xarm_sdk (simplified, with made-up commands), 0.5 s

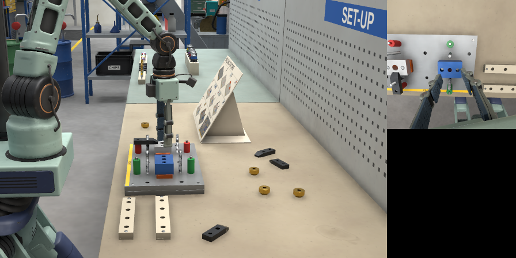R 363 196 148, 1 1 -100, 27 -96 -1, 50. Base. Camera 312 -1302 630, 9 95 -29, 100 -9 1
arm.set_servo_cartesian([363.0, 195.7, 148.3, -179.3, -0.5, 15.7])
arm.set_gripper_position(310)
base.move(0.0, 0.0, 0.0)

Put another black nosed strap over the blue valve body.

arm.set_servo_cartesian([400.0, 84.7, 129.7, -179.5, 0.0, 26.7])
base.move(0.0, 0.1, 0.0)
